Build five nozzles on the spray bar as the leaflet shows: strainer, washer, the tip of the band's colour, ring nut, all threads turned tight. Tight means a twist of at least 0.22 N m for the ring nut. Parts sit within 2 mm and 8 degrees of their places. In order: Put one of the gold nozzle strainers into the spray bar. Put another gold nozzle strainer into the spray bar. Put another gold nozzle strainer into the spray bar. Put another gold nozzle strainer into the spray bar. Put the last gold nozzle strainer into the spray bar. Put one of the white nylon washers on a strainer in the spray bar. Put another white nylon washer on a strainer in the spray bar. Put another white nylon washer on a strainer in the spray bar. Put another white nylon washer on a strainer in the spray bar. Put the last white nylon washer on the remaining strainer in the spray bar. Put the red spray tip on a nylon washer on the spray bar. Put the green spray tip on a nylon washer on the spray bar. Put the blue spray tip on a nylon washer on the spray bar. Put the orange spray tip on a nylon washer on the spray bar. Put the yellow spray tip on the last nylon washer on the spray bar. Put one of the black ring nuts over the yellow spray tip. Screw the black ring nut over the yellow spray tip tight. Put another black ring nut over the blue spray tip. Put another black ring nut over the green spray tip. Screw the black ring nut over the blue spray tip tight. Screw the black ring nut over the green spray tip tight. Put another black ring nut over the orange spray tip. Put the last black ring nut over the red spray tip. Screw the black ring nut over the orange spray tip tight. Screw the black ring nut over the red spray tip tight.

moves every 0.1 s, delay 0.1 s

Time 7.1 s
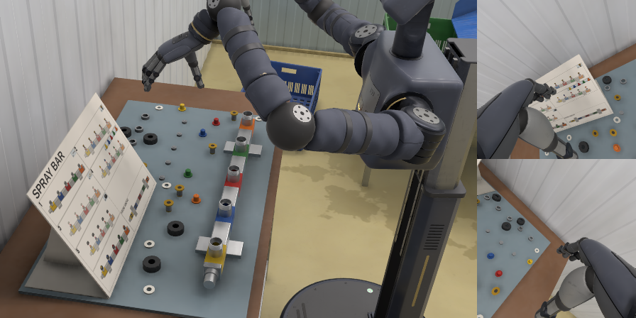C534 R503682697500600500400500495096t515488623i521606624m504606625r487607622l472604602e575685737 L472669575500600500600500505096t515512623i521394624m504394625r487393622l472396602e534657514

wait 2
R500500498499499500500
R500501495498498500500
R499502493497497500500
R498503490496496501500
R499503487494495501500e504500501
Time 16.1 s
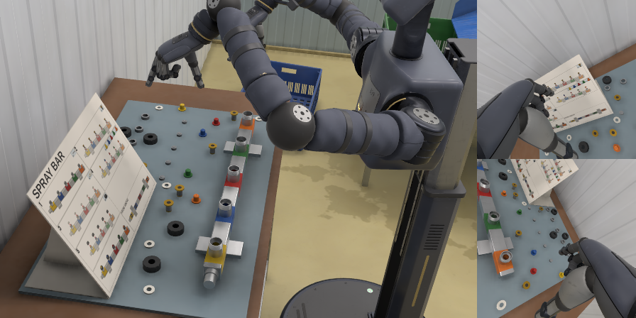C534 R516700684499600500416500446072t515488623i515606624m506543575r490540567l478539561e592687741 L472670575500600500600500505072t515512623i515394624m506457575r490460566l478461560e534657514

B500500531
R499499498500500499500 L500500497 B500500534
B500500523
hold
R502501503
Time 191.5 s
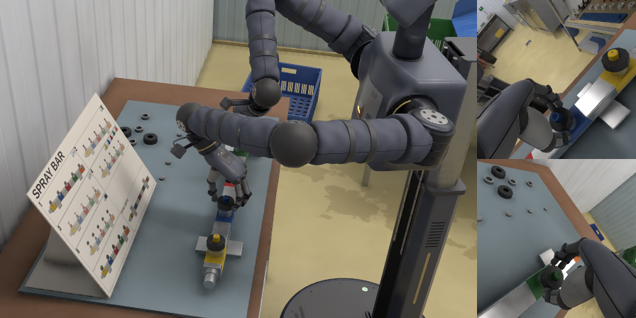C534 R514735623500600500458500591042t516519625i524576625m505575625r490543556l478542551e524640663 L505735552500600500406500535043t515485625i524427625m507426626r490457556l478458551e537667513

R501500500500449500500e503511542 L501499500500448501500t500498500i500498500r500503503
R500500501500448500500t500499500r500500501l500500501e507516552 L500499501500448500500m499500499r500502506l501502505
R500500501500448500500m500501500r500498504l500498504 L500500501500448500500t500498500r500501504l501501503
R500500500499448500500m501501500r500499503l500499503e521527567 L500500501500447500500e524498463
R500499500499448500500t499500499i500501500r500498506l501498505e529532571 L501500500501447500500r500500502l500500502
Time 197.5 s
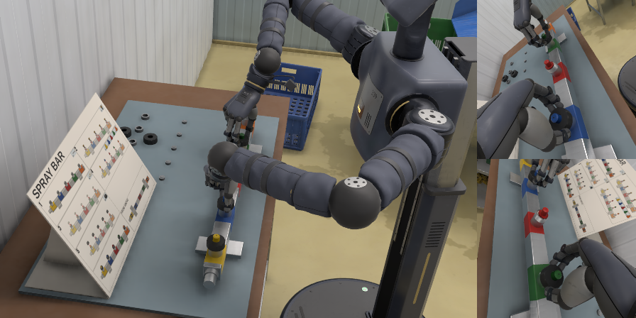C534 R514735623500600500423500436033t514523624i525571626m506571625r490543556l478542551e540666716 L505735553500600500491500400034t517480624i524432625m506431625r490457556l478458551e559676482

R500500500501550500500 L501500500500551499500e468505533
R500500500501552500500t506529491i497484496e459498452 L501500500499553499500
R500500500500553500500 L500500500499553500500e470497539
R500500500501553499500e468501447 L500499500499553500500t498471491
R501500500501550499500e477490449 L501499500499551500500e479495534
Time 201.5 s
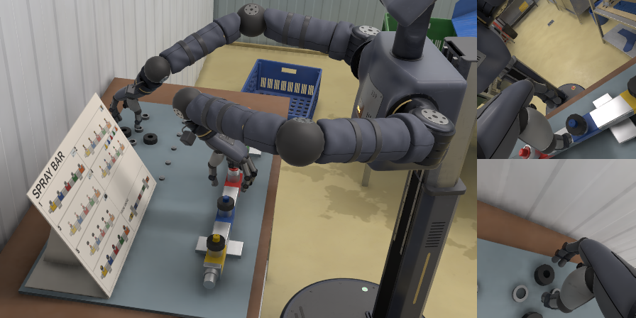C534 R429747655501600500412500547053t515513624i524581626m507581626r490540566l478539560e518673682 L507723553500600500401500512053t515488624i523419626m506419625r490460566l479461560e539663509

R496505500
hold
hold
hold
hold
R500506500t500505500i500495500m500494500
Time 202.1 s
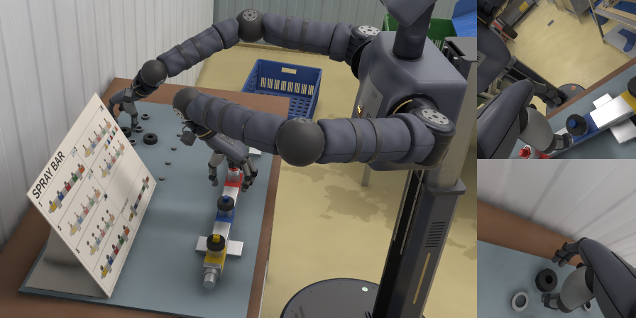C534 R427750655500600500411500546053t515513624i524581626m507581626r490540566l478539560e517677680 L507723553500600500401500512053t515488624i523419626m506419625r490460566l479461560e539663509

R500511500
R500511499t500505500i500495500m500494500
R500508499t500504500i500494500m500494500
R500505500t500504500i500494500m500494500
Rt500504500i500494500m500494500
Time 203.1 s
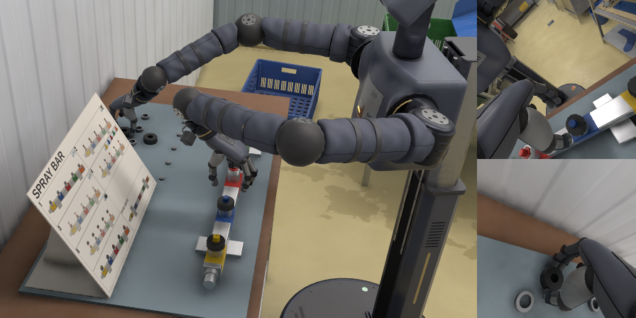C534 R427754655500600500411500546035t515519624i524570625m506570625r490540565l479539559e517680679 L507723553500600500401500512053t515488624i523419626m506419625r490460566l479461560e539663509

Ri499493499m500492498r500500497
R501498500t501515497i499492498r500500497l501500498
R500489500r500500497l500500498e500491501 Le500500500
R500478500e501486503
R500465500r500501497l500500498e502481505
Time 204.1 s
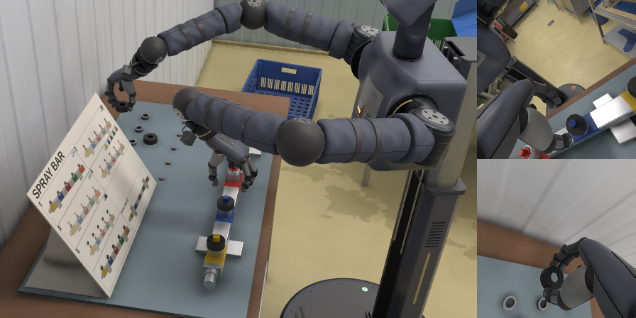C534 R427730655500600500411500546035t515520624i524570625m506570625r490541557l478541552e519666682 L507723553500600500401500512053t515488624i523419626m506419625r490460566l479461560e539663509

R500487500
hold
Rr500501499
hold
B500500499
B500500490
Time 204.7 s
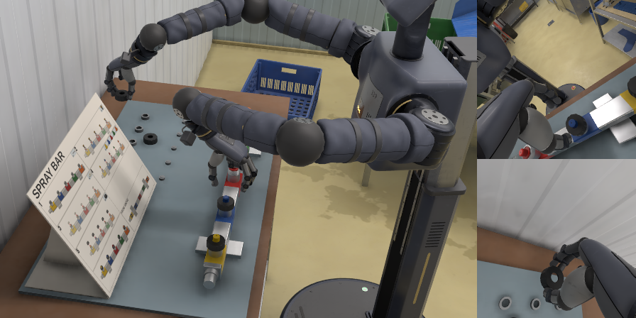C534 R427723655500600500411500546035t515520624i524570625m506570625r490543556l478542551e519663683 L507723553500600500401500512053t515488624i523419626m506419625r490460566l479461560e539663509

B500500473
R501500503 B500500456
L500499504 B500500444
R501500504 B500500438
B500500439
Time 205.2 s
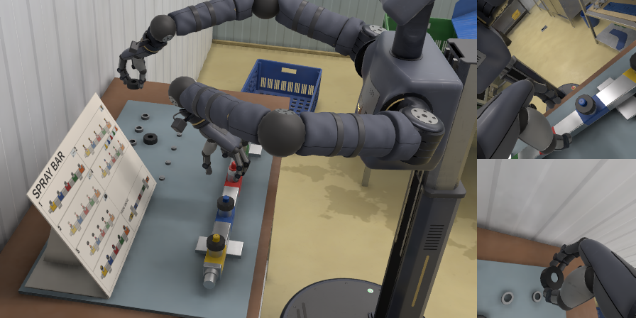C534 R436723683500600500419500558035t515520624i524570625m506570625r490543556l478542551e534663699 L501723571500600500404500527053t515487624i523419626m506419625r490460566l479461560e524663525

B500500446
B500500459
B500500476
R499499498 L500500498
R498499496 L499500497
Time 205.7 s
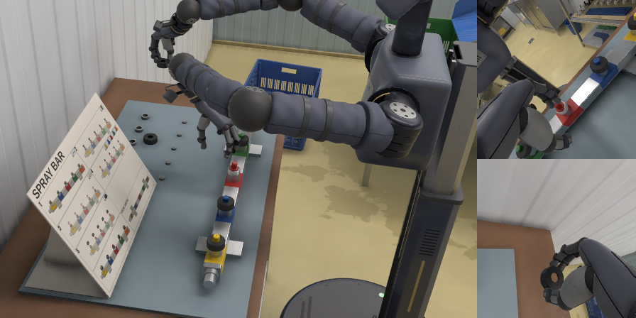C534 R451723711500600500429500570035t515520624i524570625m506570625r490543556l478542551e548663710 L497723590500600499409500541053t515487624i523419626m506419625r490460566l479461560e515663538

L499500497
hold
hold
hold
hold
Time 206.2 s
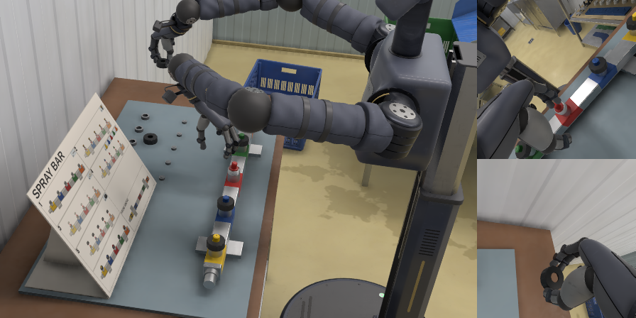C534 R450723710500600500428500570035t515520624i524570625m506570625r490543556l478542551e547663709 L497723589500600500409500541053t515487624i523419626m506419625r490460566l479461560e515663538

hold
L494500507500487500500
L487501517500474500500
L480505526500465500500e497508515
L475509533500460500500e498511518
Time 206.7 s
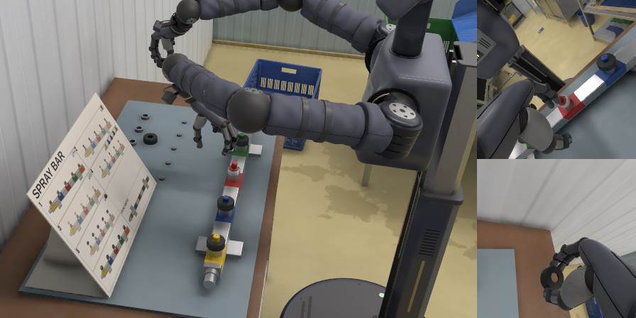C534 R450723710500600500428500570035t515520624i524570625m506570625r490543556l478542551e547663709 L494723593500600500403500523053t515487624i523419626m506419625r490460566l479461560e514665540

L473511535501458501500e497512518
L473513535501458501500e497514516
L472514535501457501500e498513513
L473515536501457501500e498516510
L473515535500457501500
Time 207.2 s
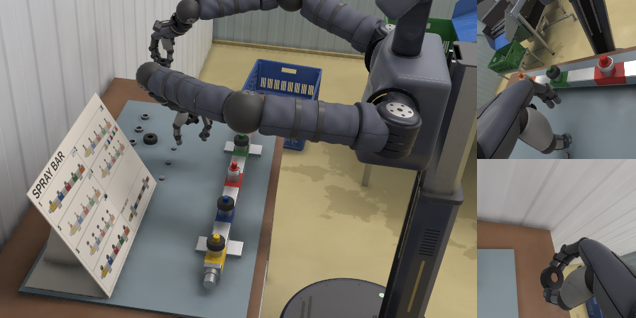C534 R450723710500600500429500570035t515520624i524570625m506570625r490543556l478542551e547663709 L477730613500600499420500440053t515487624i523419626m506419625r490460566l479461560e513673551

L472516535500457501500
L472516536501458501500e500514507
L473515536501458501500e500510509
L473516536501457501500e501504514
L473516535501457501500e502500519
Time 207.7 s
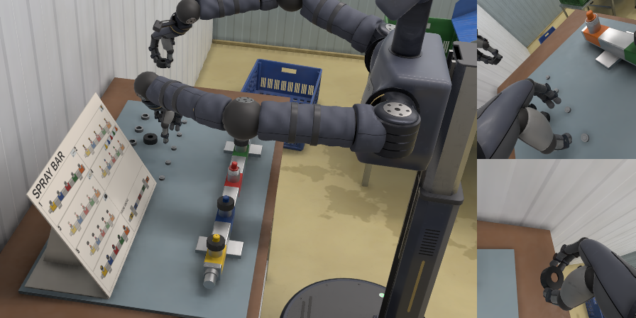C534 R450723710500600500429500570035t515520624i524570625m506570625r490543556l478542551e547663709 L461739632501600499489499401053t515487624i523419626m506419625r490460566l479461560e513679557

L474517535500457501500e505498528
L475518532500458502500
L481517524500463502500
Re500500500 L489514516500470502500e506503520
L494508507500483502500
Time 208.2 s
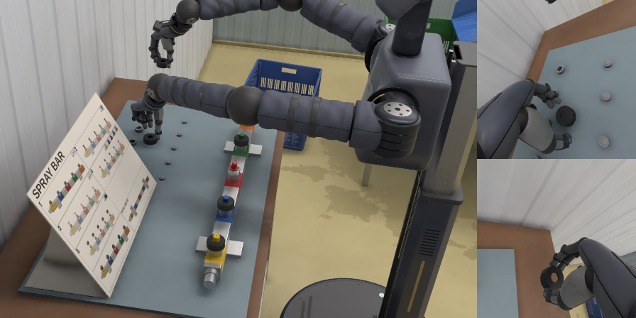C534 R450723710500600500429500570035t515520624i524570625m506570625r490543556l478542551e547663709 L449748646501600500556499417053t515487624i523419626m506419625r490460566l479461560e515679571

L499503502500494501500
L500500500
hold
hold
hold
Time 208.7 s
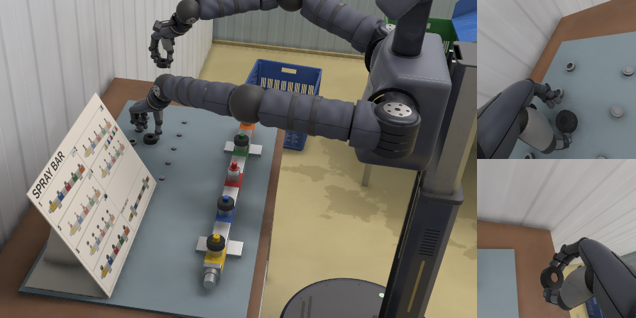C534 R450723710500600500428500570035t515520624i524570625m506570625r490543556l478542551e547663709 L447750648500600500568500427053t515487624i523419626m506419625r490460566l479461560e516680574

L500500499
L501500498
hold
L500500500
Rt502516496i498492498m500492498
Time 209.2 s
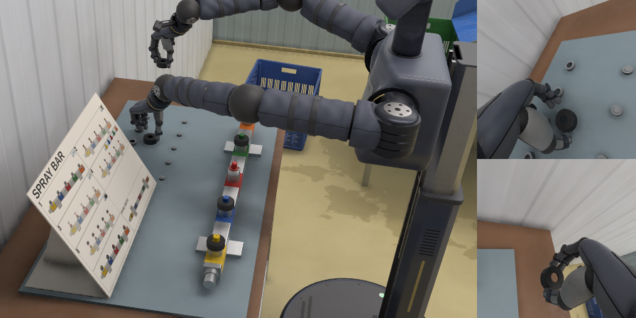C534 R450723710500600500428500570035t515520624i524570625m506570625r490543556l478542551e547663709 L447750648500600500568500427053t515487624i523419626m506419625r490460566l479461560e516680574

hold
L500503500t500495500i501505500m500505500
L500508500
L500510500t500495500i500505500m501505500
L500510500t500496500i500506500m501505500
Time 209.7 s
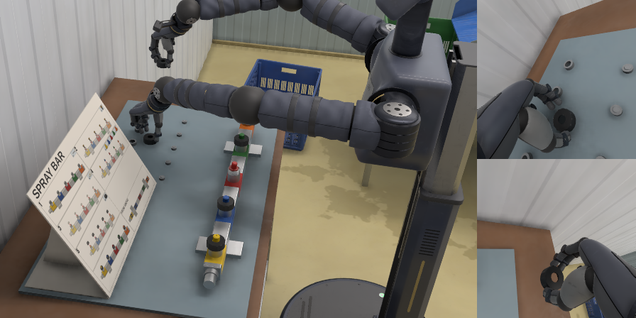C534 R450723710500600500429500570035t516520624i523570625m506570625r490543556l478542551e547663709 L447752648500600500568500427045t515483624i524423626m506424625r490460566l479461560e516681574

L500507500t500496500i500506500m500505500e501510498
Lt500496500i500506500m500505500e500508497
L500500499t500501500i500506500m499500500
Lt500495499i499503499m500502499
Rt500516497 Lt501486497i499505498m500505498r500500498l500500498
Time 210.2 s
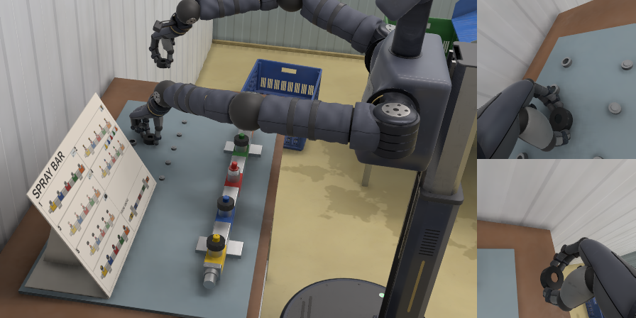C534 R450723710500600500428500570035t516520624i523570625m506570625r490543556l478542551e547663709 L447754648500600500568500427038t515482625i524431626m506428625r490460566l479461560e516685574

Lt502477495i499508497m500509497r500500497
Lt502478495i499510498m500509497r500500497l501500497
Li499511498m500511497r500500497
Lr500500497l501499497
Lr500500497
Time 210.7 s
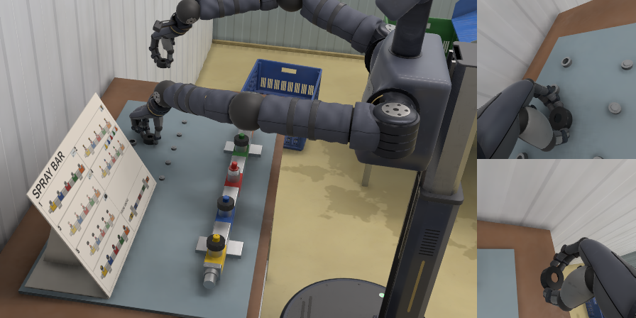C534 R450723710500600500429500570035t515520624i523570625m506570625r490543556l478542551e547663709 L447754648500600500568500427034t515479624i524430626m507429625r490460562l479461556e516685574

Lt502479495i498511497r500500497l500500498
L500499500m499510497r500499497l500500498
hold
hold
Lr499499498l500499498
hold
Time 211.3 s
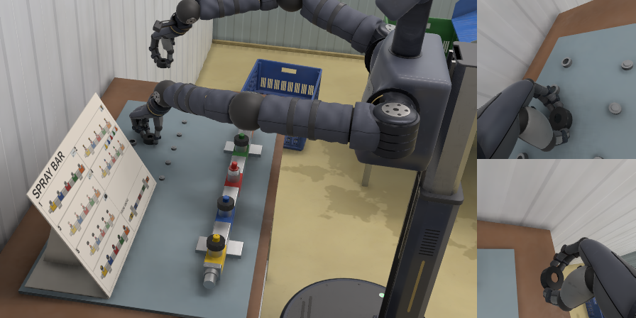C534 R450723710500600500429500570035t515520624i523570625m506570625r490543556l478542551e547663709 L447754648500600500568500427034t515479624i524431625m506429625r490459557l479460552e516685574

R501500499500498500500 L501499500
R506500495500487500500 L503492497500495500500r500498499l500499499e496495491
R513499490500475500500 L505485493500490500500e494485483
R522499484500465500500t500517496 L514482485500487500500
R528500478499459500500t500518496i499491498 L524484476500485500500e493462467
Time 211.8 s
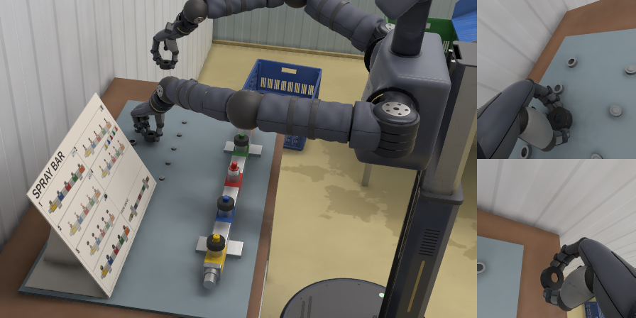C534 R456723706500600501409500542035t515520624i523570625m506570626r490543556l478542551e555663718 L450749645500600500577500436034t515479624i524431625m506429625r490457556l478459551e514677567

R531499475499457500500t501521495i499490498m500491497 L529485470500483499500e495471460
R531499474500457500500t501522495m500490497 L529485469500483499500e497481461
R531500474500457500500 L528484469501483500500e500479467
R531501474499457500500 L528485469500483499500e503476473
R532501474499456499500t502521495i499489497m500489496 L529485470499484499500
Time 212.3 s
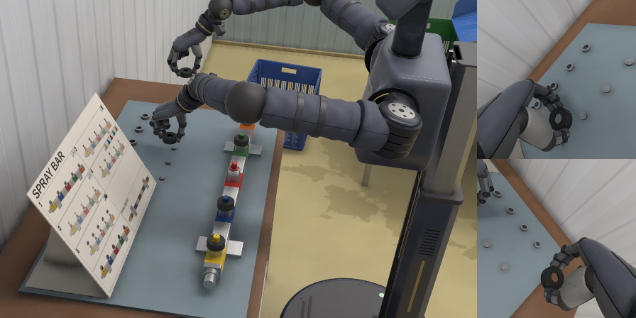C534 R473723692500600501407500462034t514521624i523570625m506570626r490543556l478542551e569668731 L467741629499600501593501463034t515479624i524431625m506429625r490457556l478459551e514663548

R532501474499456499500 L529485470499484499500
R531501474499456499500 L529486469500483499500
R531501474499456499500e497509499 L528485469500483499500
R532501473499456499500e492506496 L528485469499483499500
R532500473499457499500e489506494 L529485469499483499500e508483485
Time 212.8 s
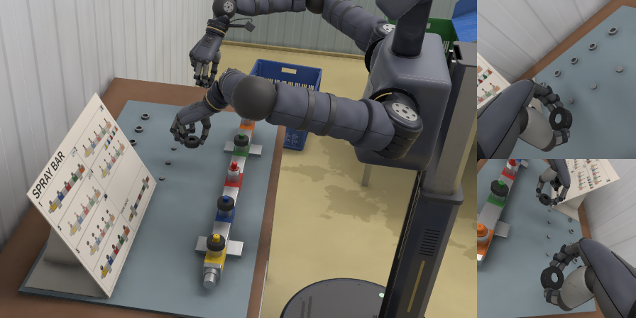C534 R489723681500600501458500409034t514520624i524569625m506570625r490543556l478542551e571673732 L482733614499600501600501490034t515479624i524431625m506429625r490457556l478459551e517656538

R532500474499457499500e486505492 L530485470499484499500e508484486
R532501474500456499500e483504490 L529486469499484499500e508485486
R532501473500456499500e481503488 L529486469499483499500e508487486
R531502473500456499500e480502486 L529488469499483499500e508489487
R530503475500456499500e478501484 L529492469499483499500e507491487
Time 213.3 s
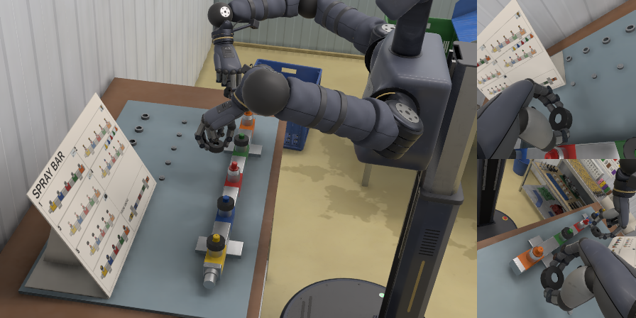C534 R507724667499600500538500407034t514520624i524569625m506570625r490543556l478542551e564675728 L498725598499600501598501521034t515479624i524431625m506429625r490457556l478459551e522647529

R528505477500457499500e478502482 L527497471499484499500e505494491
R520508483500463499500t503522495e479503483 L519505480499486499500e501500499
R512509490500470499500 L510512489499488499500e496505506
R505506496500482499500 L504510496499493498500e496505506
hold
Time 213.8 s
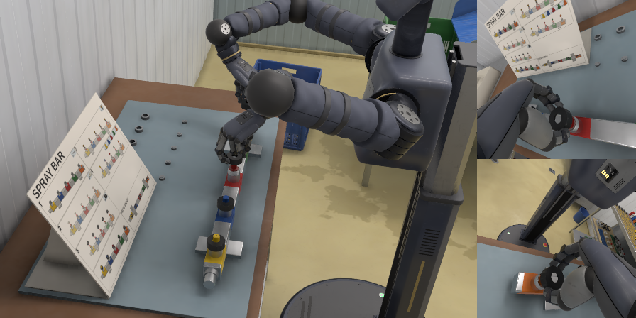C534 R519727658500600500589500454034t515520624i524569625m506570625r490543556l478542551e553676718 L509727588500600500589500546034t515479624i524431625m506429625r490457556l478459551e523646526

hold
hold
L501500500500499500500
R500500500
R500503500 L500503500500500500500
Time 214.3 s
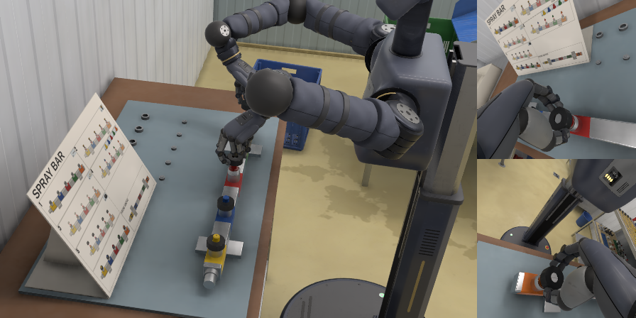C534 R519727658500600500589500454034t515520624i524569625m506570625r490543556l478542551e553677718 L509727588500600500588500547034t515479624i524431625m506429625r490457556l478459551e523646527

R501508500 L501508500
R501510500 L501510500
R500509500 L500509500
R500508500 L500508500t501479495
R501507500 L500507500
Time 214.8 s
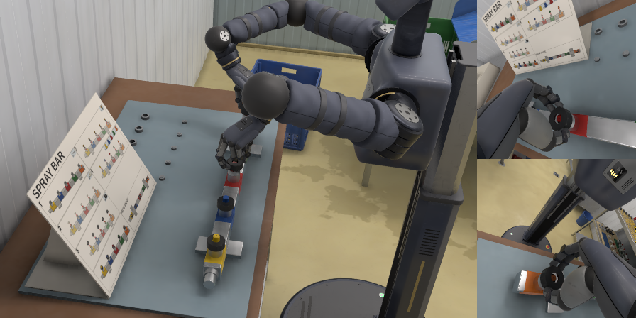C534 R519732658500600500589500454034t515520624i524569625m506570625r490543556l478542551e553679718 L510731588500600500588500547034t515479624i524431625m506429625r490457556l478459551e521649528

R500506500 L500506500
R500505500 L500506500
R500504499 L500504500
hold
hold
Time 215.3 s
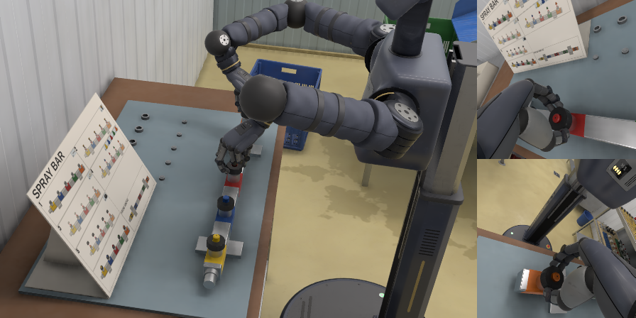C534 R519734658500600500589500454034t515520624i524569625m506570625r490543556l478542551e553680718 L509734588500600500588500547034t515479624i524430625m506429625r490457556l478459551e520651529

R500501500500501500500 L501501500500501500500
R500500500500504500500 L501501500500504500500
R500500499500513500500 L501500500500513500500
R500500499500523500500 L501501500500523500500e507496479
R500501499500536500500e523498520 L501501500500536500500
R500501499500546500500 L501501500500546499500
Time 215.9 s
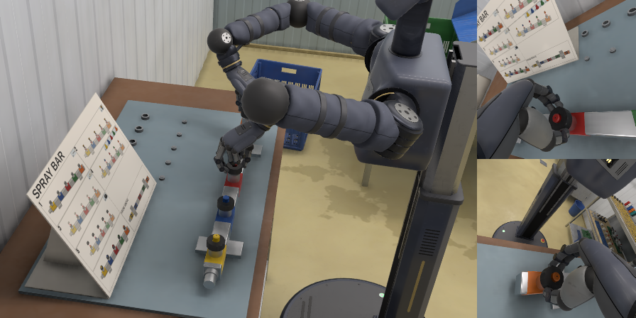C534 R519734658500600500578500438034t515520624i524569625m507570625r490543556l478542551e556680721 L509734588500600500596500529034t515479624i524430625m506429625r490457556l478459551e522650524

R500500499500550500500 L501501500500551499500e524505447
R500501500500551500500m500491498 L501501500501551500500
R500501500499547500500e535494519 L502501499501548500500e525501463
R499501500499543500500 L502501499500544500500
R499501500500536500500 L501501500500537500500
